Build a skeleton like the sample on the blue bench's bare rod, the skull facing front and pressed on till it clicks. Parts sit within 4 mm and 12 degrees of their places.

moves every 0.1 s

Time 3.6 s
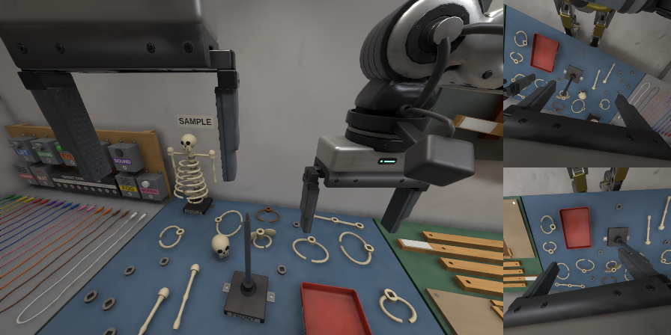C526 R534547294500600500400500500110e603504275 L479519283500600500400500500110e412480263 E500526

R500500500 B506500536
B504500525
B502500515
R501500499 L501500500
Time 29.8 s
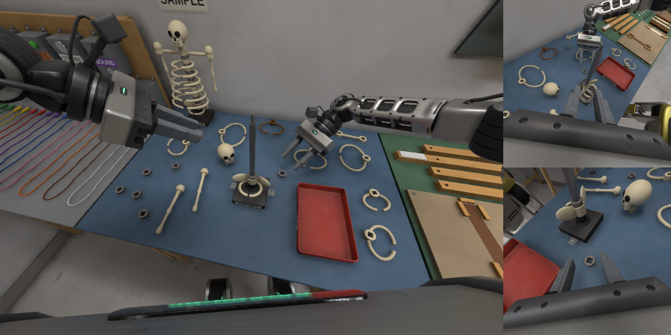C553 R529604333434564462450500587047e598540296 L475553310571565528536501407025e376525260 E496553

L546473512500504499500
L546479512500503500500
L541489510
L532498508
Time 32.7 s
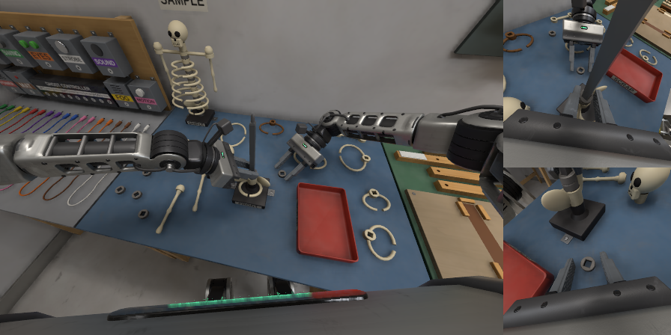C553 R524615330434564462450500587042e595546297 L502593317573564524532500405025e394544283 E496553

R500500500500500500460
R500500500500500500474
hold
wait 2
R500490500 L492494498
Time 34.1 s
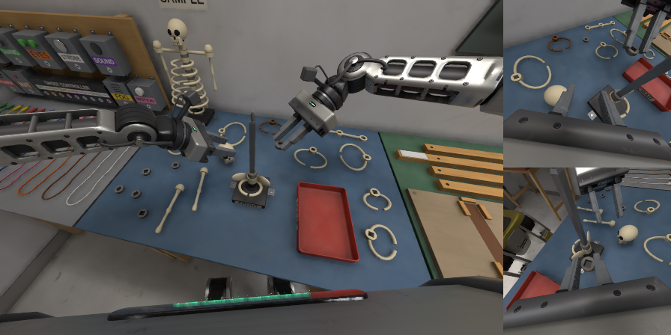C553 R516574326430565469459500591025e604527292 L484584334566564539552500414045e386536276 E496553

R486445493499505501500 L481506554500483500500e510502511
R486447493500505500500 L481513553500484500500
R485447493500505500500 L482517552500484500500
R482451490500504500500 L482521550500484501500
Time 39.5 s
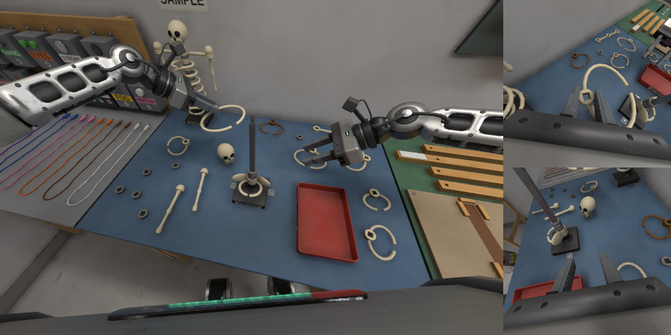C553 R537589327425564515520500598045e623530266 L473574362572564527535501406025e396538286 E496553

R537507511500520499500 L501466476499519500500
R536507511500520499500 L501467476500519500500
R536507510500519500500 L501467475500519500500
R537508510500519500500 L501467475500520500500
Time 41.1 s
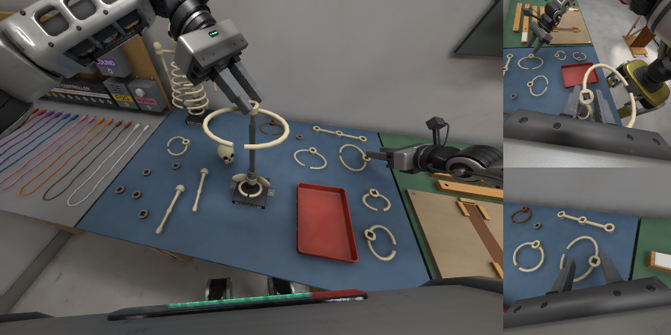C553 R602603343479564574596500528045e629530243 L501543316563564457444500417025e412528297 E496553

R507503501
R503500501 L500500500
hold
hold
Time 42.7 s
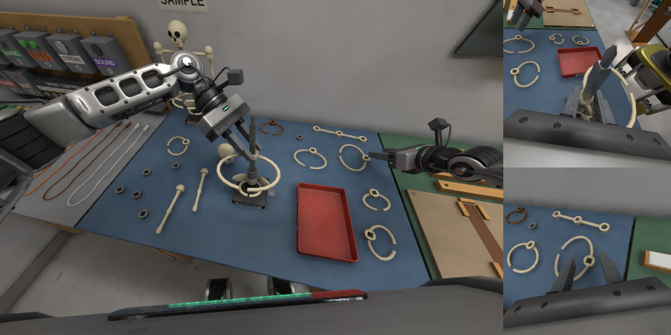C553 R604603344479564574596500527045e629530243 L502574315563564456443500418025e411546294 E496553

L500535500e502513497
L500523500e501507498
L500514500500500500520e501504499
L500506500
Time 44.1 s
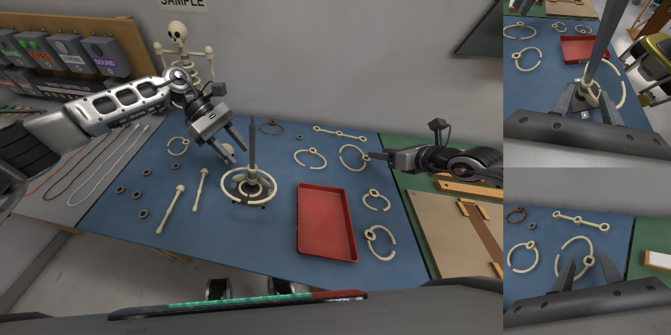C553 R604604344479564574596500527045e629530243 L491583322564564458445500416045e407547292 E496553

L455511514500490500500
L453515513500489500500
L452517513500488500500
L452517514500488500500
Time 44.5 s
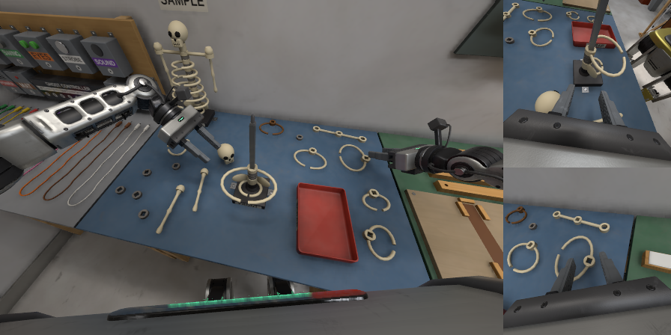C553 R604604344479564574596500527045e629530243 L474587327569564467457500410045e396548283 E496553

L452517514500488500500
L453517514500489500500
L453517514500489501500
L453517514500489501500
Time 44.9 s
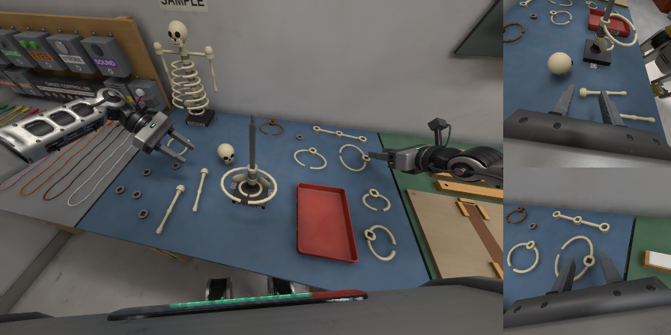C553 R604604344479564574596500527045e629530243 L450596334574564481476500403045e389549276 E496553

L454517513500490500500e494500493
L458516511500492500500
R500500500 L469513508500495500500
L480509505500497500500
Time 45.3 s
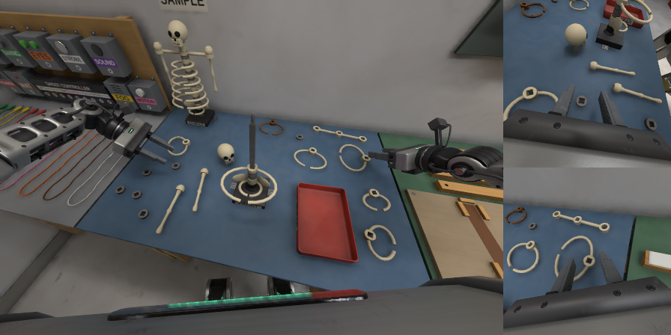C553 R604603344479564574596500527045e629530243 L433602339576564490487500401045e388550274 E496553

L490506503
L495503502
hold
hold
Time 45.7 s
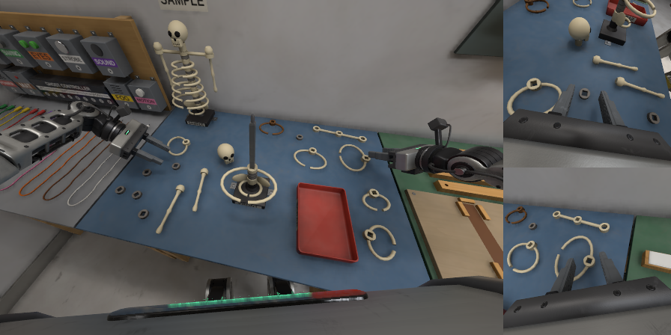C553 R604604343479564574596500527045e629530243 L430604340576564491488500401045e389551275 E496553

hold
L504508500
L507516499
L510522499
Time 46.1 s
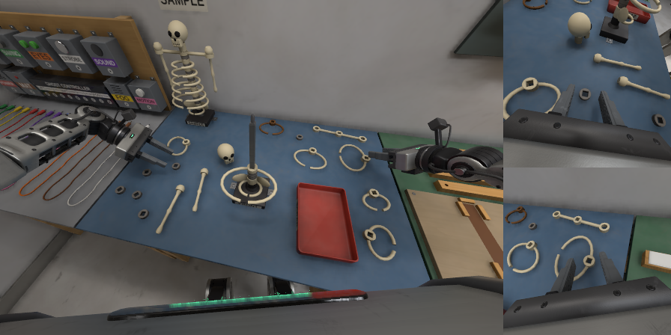C553 R604604343479564574596500527045e629530243 L432608340576564491488500401045e390552275 E496553

L510523499
L508519499
L504511500
L502505500
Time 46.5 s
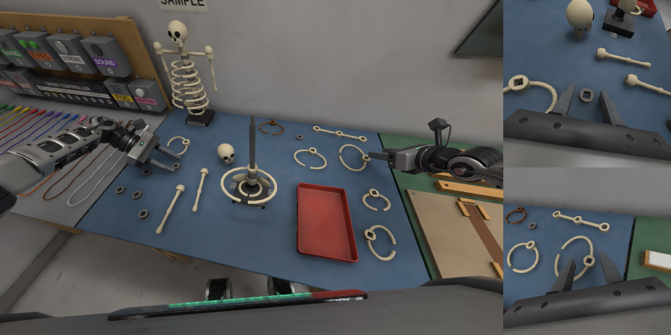C553 R604604343479564574596500527045e629530243 L435615339576564491488500401045e392556276 E496553

hold
hold
L500500500500500500460
L500500501500500500460
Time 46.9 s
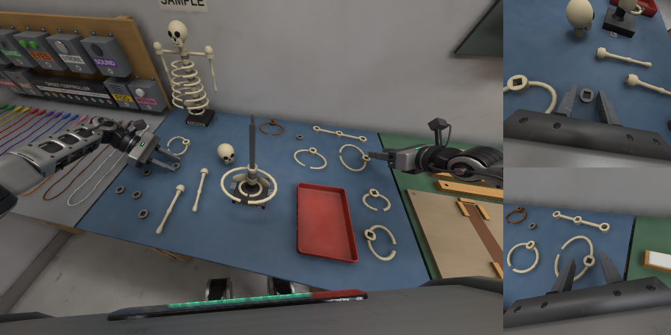C553 R604604344479564574596500527045e629530243 L435615339576564491488500401025e393556276 E496553

L500500501500500500463
L500500500
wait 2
L500490500
L502479499
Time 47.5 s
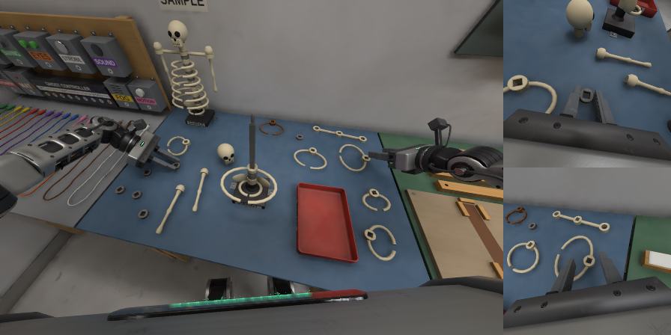C553 R604604343479564574596500527045e629530243 L435614339576564491488500401025e392555276 E496553

L510467497500501500500
L520460493
L528457491500502500500
L532458488
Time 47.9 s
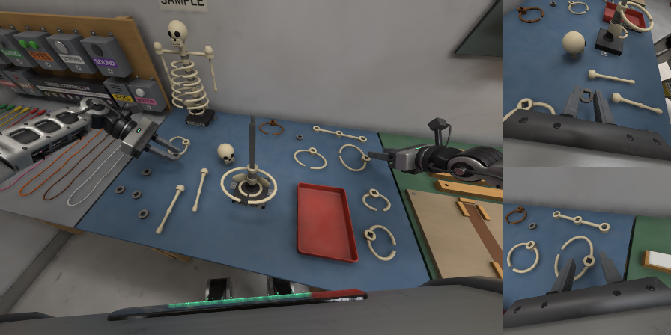C553 R604604344479564574596500527045e629530243 L442598337576564490487500401025e387549273 E496553

L534459488500502500500e493483498
L535459488
L536460488
L535460488500502499500
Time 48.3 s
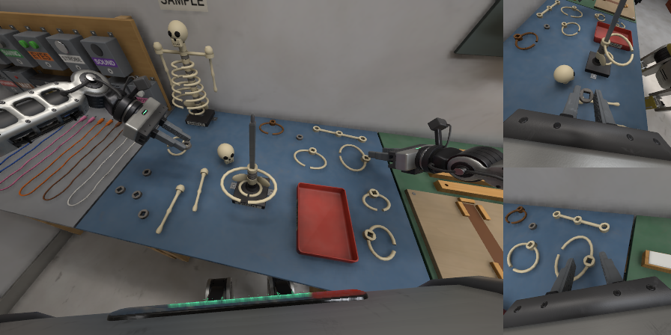C553 R604604344479564574596500527045e629530243 L456582332575565489485500401025e385543273 E496553

L535459488
L535459488500502499500
L535460488500502500500
L535460489
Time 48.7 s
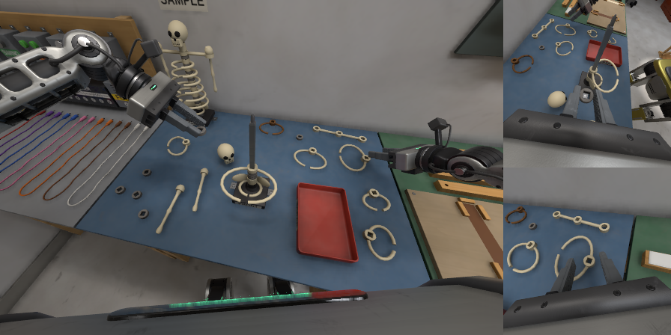C553 R604603344479564574596500527045e629530243 L472563326575565487482500402025e387538277 E496553

L535460489500502500500
L536461488e514481517
L538464486e517481518
L540471486499501499500e519483519
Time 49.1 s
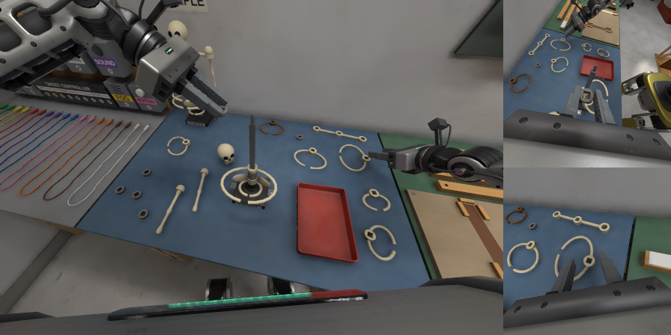C553 R604604344479564574596500527045e629530243 L488547321575565485480500402025e393530285 E496553

L537484488
L530496490500501500500
L519502493
L510503497
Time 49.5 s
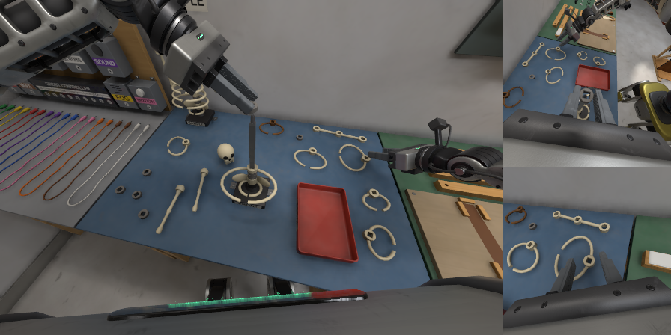C553 R604604343479564574596500527045e629530243 L501543316575565484479500402025e400527290 E496553

L504502499
hold
hold
hold
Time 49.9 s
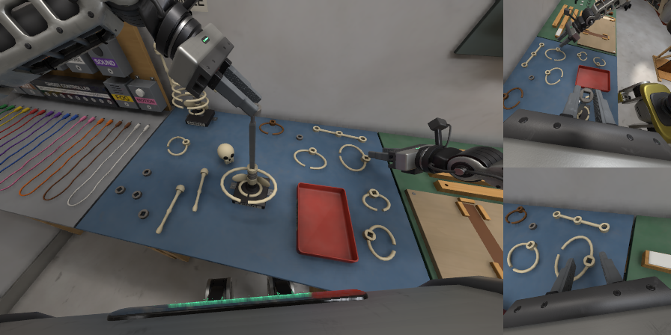C553 R604604344479564574596500527045e629530243 L502543316575565484479500402025e401527291 E496553

L499506500
R500501500 L498513500
R499503502 L498519500
R498507504 L499523500
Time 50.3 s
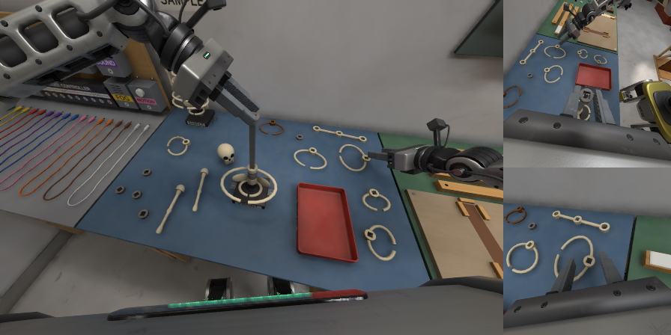C553 R604604344479564574596500527045e629530244 L501549316575565484479500402025e400530290 E496553

R498512506 L500530500
R498515507500501500500 L500539500
R498515508 L500548500
R498514507500501500500 L500554500
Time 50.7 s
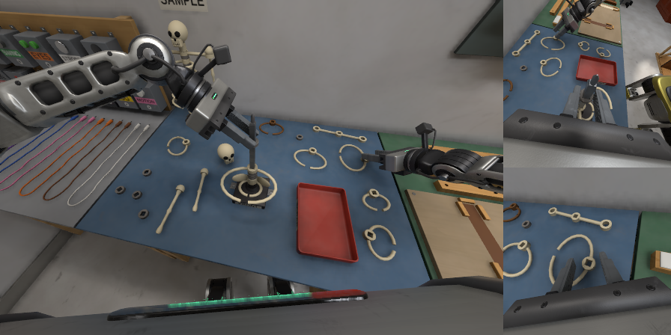C553 R603610347479564574596500527045e628532249 L502567316575564484479500402025e399538288 E496553

R499513505 L500552500
R499511503 L500545500e500519495
R499507502 L500532500e500511497
R500504501 L500519500
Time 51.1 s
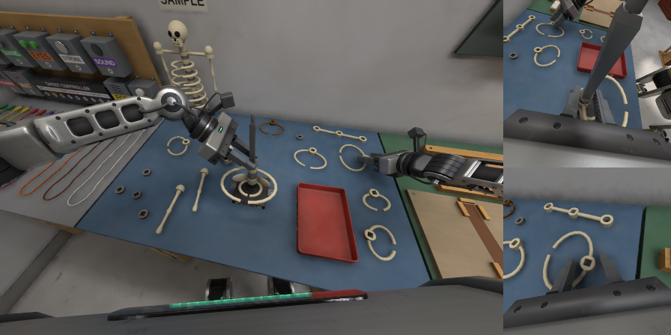C553 R603614348480564574597500526045e627535252 L502584316575564484479500402025e399546287 E496553

L500508500
R500501500
hold
R500500500500500500460 L500500500500499500520
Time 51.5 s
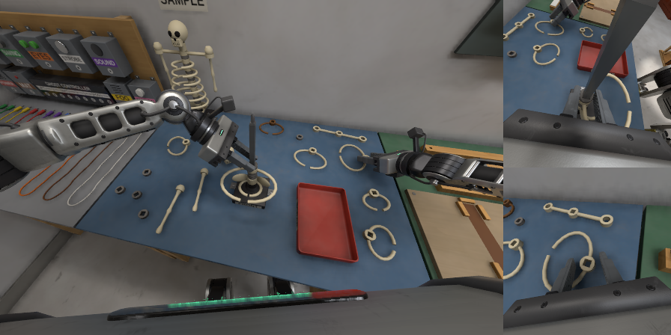C553 R602615349480564574597500526045e627535253 L502585316575564484479500402025e399547287 E496553

R500500500500500500460
R500500500500500500464
hold
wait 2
R500490500 L491494502
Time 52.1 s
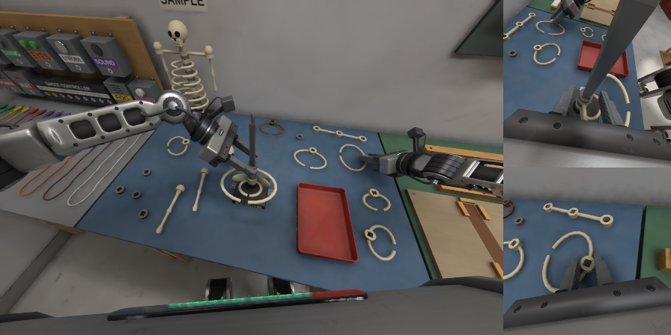C553 R603615349480564574597500526026e627535253 L502585316575564485480500402045e399547286 E496553

R500478500 L482488504
R500466500500501500500 L476486504500501500500
R500459500 L475487503
R499456499500499500500 L468493499500503500500
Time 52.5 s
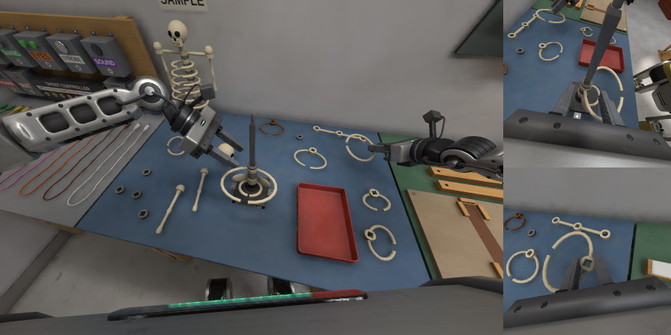C553 R603602349481565574597500525026e628531247 L492580318575565484479500402045e394544283 E496553

R496456499500498500500 L459503493500506500500
R487460497500494500500 L451513488500508500500
R475464494500488500500 L448517486500510500500
R466470491500483501500 L448519484500510500500
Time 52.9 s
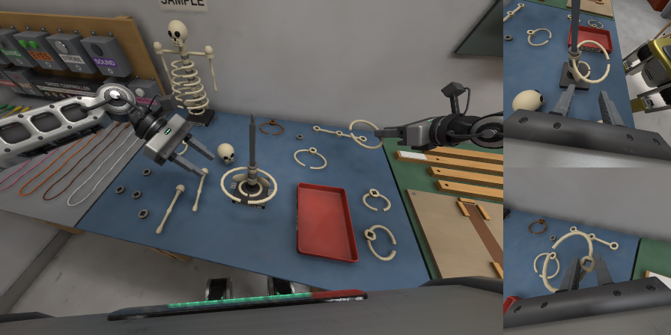C553 R595583347472565571593500537026e629528241 L470585313572564475467500406045e385545272 E496553

R461475490500481501500 L448519484499510500500
R460479489501481500500 L448519485499510500500e487496480
R460479489501480500500 L447519485500511500500
R461479489500480500500 L447518485500511500500
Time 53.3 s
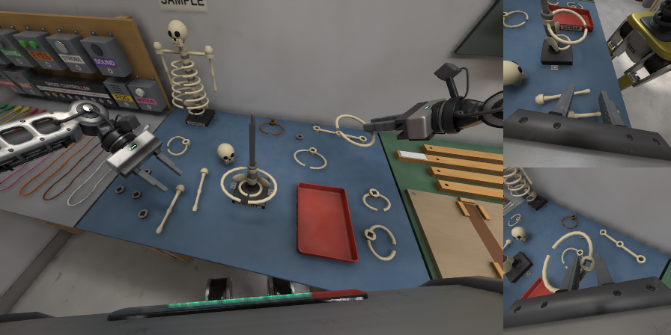C553 R578573342453564560578500562026e629528241 L447593306568564464453500412045e379544263 E496553

R461479489500480500500 L448519484500510500500
R461479488500480500500 L449519485500509501500
R461479488500481501500 L450519486500509501500
R461479488500481500500 L459516489500507500500
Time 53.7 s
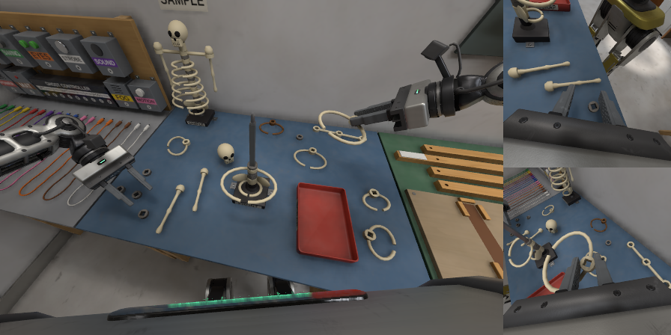C553 R562564337437564544557500582026e629528247 L425600300563564456442500418045e376544257 E496553

R461479488500481500500 L471513491
R462479488500480500500e495494525 L483508495500501501500e499501497
R463479487500480500500e493492527 L491505498e499497499
R463479487500481500500e491492528 L497502500
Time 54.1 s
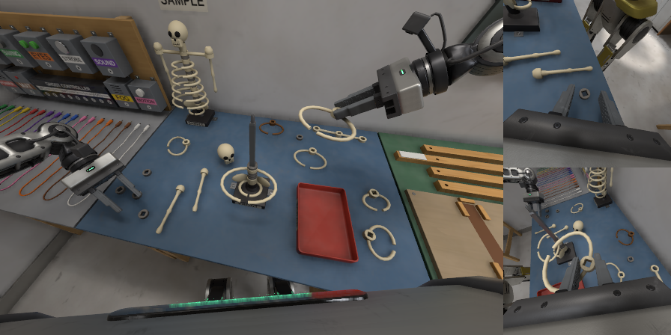C553 R545555331428565524531499595026e626526257 L419604298562564454441500419045e376544256 E496553

R463480487499481500500
R463479488500481501500
R463479487500481501500 L500500500
R462480487500481500500
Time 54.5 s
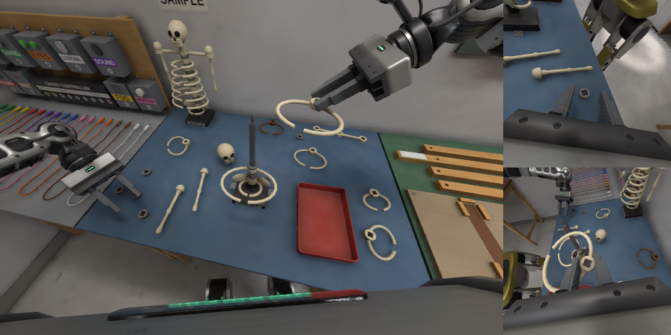C553 R531547326423564505507500600026e621523270 L419604298562564454441500419045e376544256 E496553

R459482486500480500500
R454487485500481500500e473491537
R450493484500483500500e469489536
R453499485500487501500
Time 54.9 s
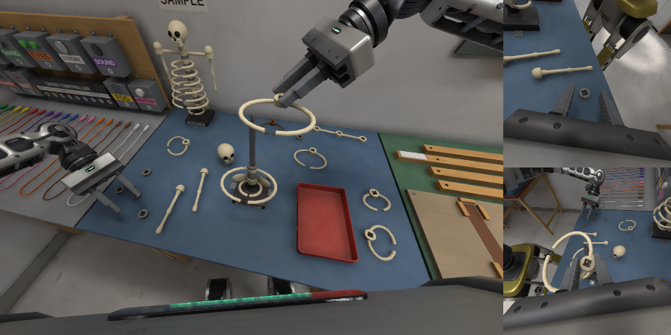C553 R512542320426565484479500598026e609519286 L419604298562564454441500420045e376544256 E496553

R461503488500491501500
R473504491500495500500
R484502496500498500500
R493501498
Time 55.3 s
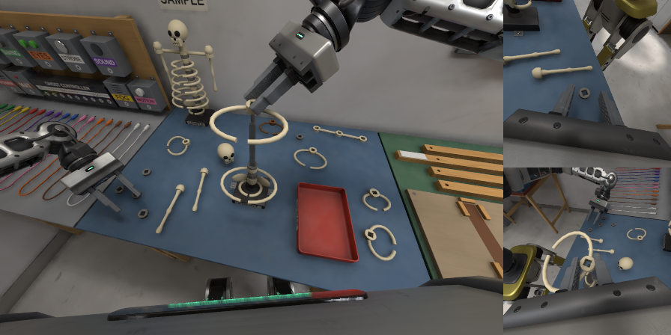C553 R499542316427564477469500595026e601518294 L419603298562564454441500420045e376544256 E496553

hold
hold
R501502500
R500509500500499500500
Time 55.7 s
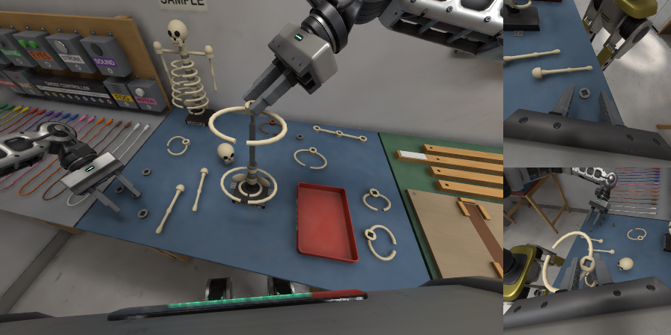C553 R499543316427564477470500595026e601518294 L419603298562564455441500419045e376544256 E496553

R500516501
R500520501 L502503499
R500522500 L504507497
R500529499 L506512496
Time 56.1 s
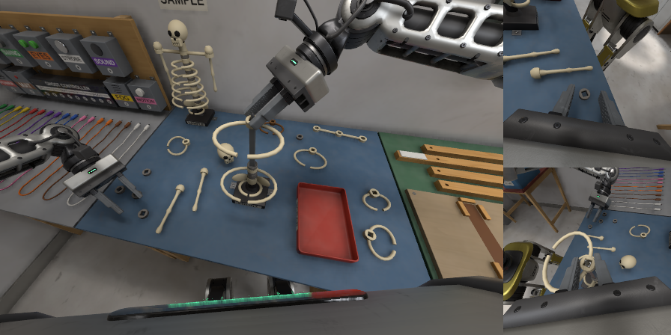C553 R499552316427564476469500595026e601522294 L420605297562564455441500420045e376544256 E496553

R500538500 L507515495
R500546501e501516501 L507516495
R500549500 L506515496
R500546500 L504513497
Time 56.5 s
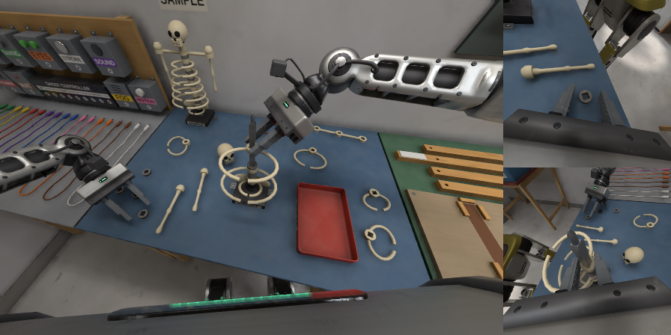C553 R498569316427564476469500595026e602530295 L422611296562564454441500420045e376547256 E496553

R500539500 L503511498
R500527500 L502507498
R500516500 L501504499
R500506500
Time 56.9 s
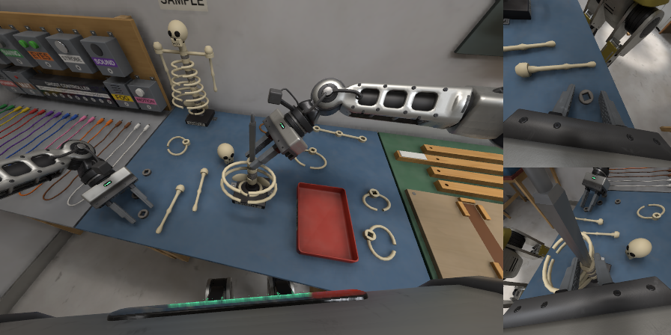C553 R498582316427564476469500595026e601536295 L423615295562564454441500420045e377548256 E496553

hold
L500500500
R500500500500500500520 L500500500500500500460
L500501500500500500460
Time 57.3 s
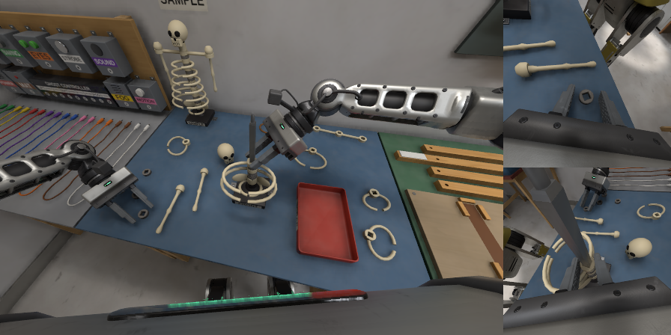C553 R499582316427564476469500595026e601536295 L423615295562564454441500420045e377548256 E496553

L500501500500500500460
L500501500500500500490
L500501500500500500490
L500501500500500500490
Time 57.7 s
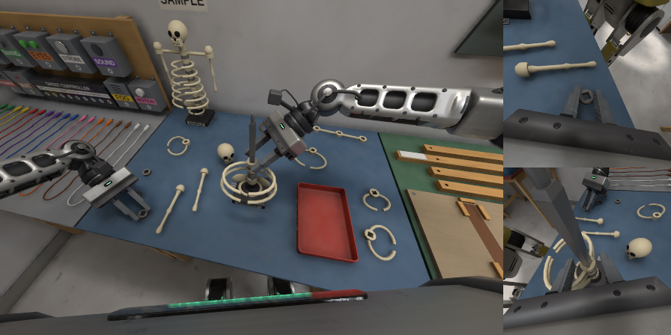C553 R498582316427564476469500595046e601536295 L423615295562564454441500420025e377548256 E496553

hold
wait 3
R507495503 L500491500
R515490505 L502481500
R522485507 L511469503
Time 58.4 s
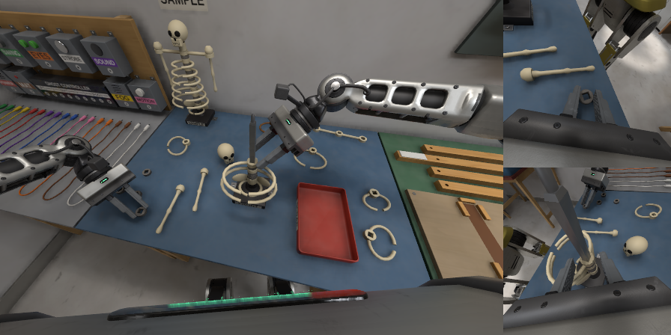C553 R502580317427564476469500595046e603535293 L424611295562564455441500420025e376546255 E496553

R526486509500501500500 L521462506500501500500
R531495516500504500500 L529460508
R535506521499507500500 L535462509500502499500
R537515525499509500500e514501485 L537463510
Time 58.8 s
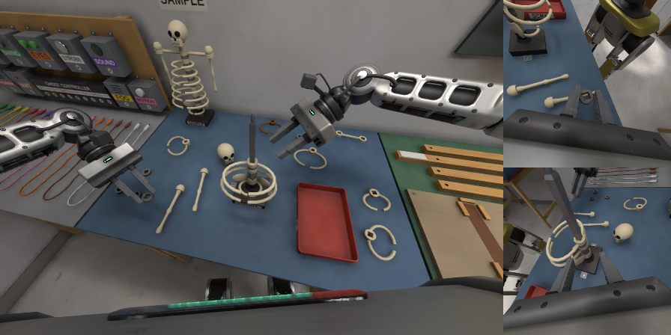C553 R516579325426564481476500597046e609534287 L437593298561564453439500421025e376543258 E496553

R538520527500511500500 L537463510500502500500
R539522528501512500500 L537464510
R540522528500512500500 L538464510500501500500e512491525
R539522529500512500500 L537464509499501499500
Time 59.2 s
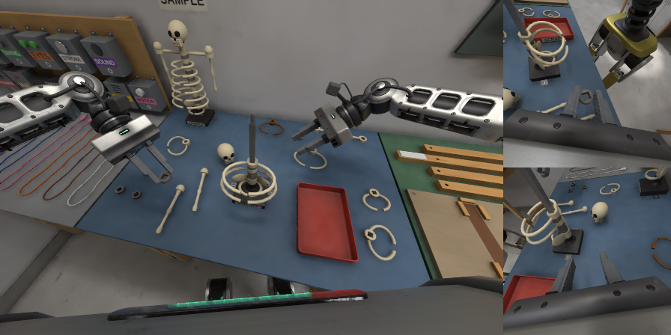C553 R531587335423564493491500600046e614536281 L451579302559565452437500422025e381541267 E496553

R539522529500512499500 L537464510500502499500
R540523528500511499500 L537464510
R539522528500511500500 L537464510500501500500
R537521526500510500500 L537464510500501500500
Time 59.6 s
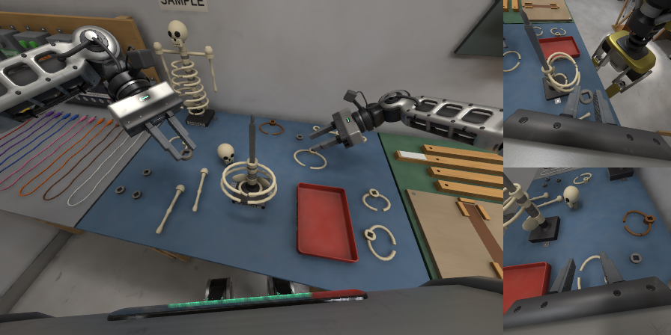C553 R550598349423564507510500600046e614540279 L469562307558565451435500424025e388538279 E496553

R533519524500508500500 L537464510500502500500
R525515518500505500500 L537464510
R516510511 L538465510500501499500
R509506506501501499500 L541470511500501499500e533482524
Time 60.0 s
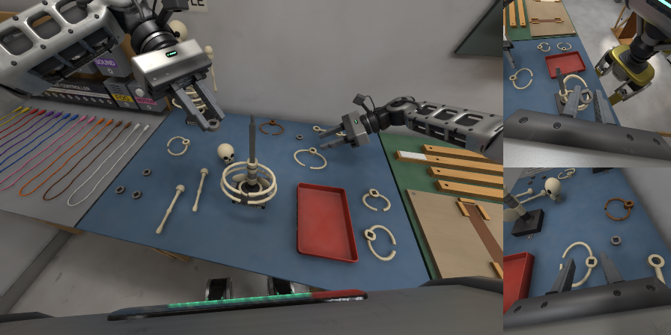C553 R560603355424564512516501599046e612544281 L485547311557564449434500425025e401532291 E496553

R504503503 L542476511
L537488510500501500500
L529499508
L518504505
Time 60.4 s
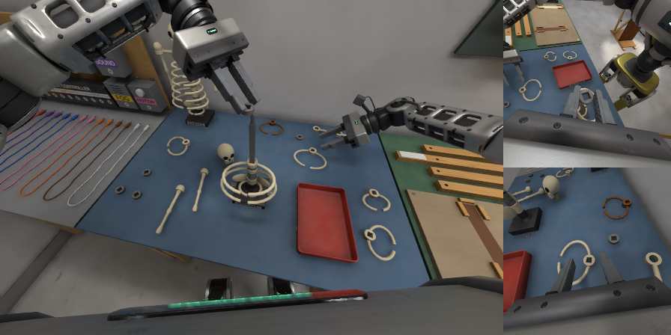C553 R561604356424564512516500599046e612544282 L499543315556564448432500426025e415527298 E496553

L510503503
hold
hold
hold
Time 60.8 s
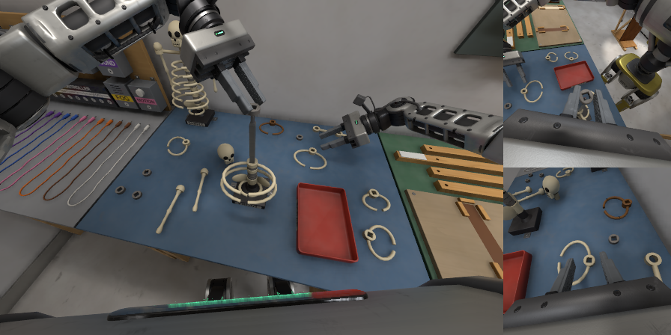C553 R561604356424564512516500599046e612544282 L502543315557564448433500426025e417527299 E496553

L500508500
R500501500 L500516500
R498504500 L500520500
R496507500 L500521500
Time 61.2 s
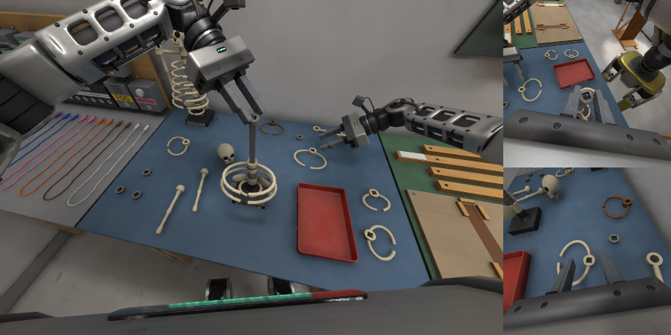C553 R560604356424564512516500599046e612544282 L502549315557564448433500426025e416530299 E496553

R493511501 L500526500
R492514502500501500500 L500533500
R491515502 L500541500
R493515501 L500546500e497519496
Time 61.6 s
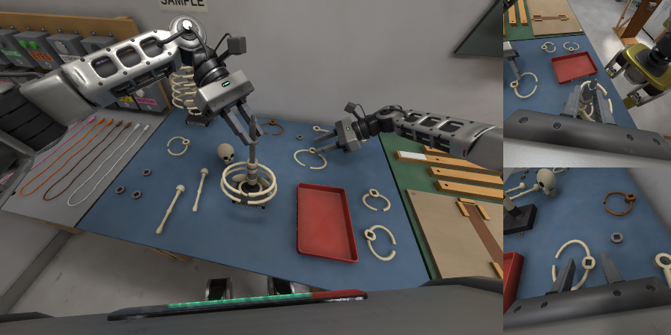C553 R557610356425564513517500599046e609547283 L502562315556564448433500426025e416537298 E496553

R495513501 L500543500
R496510500 L500535500
R498507500 L500524500
R499504500 L500514500
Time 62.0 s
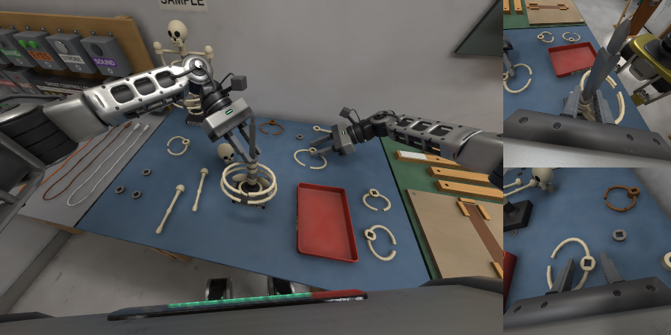C553 R555614357425564513517500599046e608549284 L502577315557564448433500426025e416544297 E496553

L500506500
hold
hold
R500501500500500500460 L500500500500500500520
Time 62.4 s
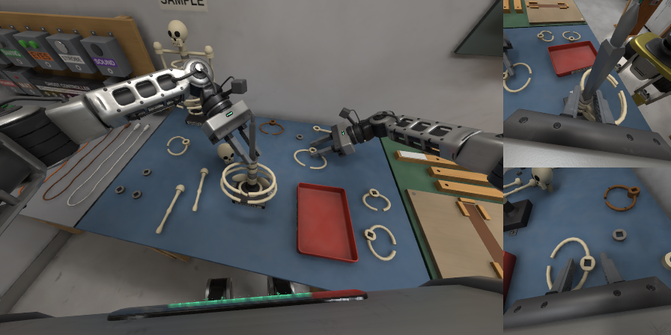C553 R555615357425564513517500599046e608550284 L502579315557564448433500426025e416544297 E496553

R500501500500500500460
R499501500500500500460
R500500500500500500490
R500500500500500500490
R500500500500500500490
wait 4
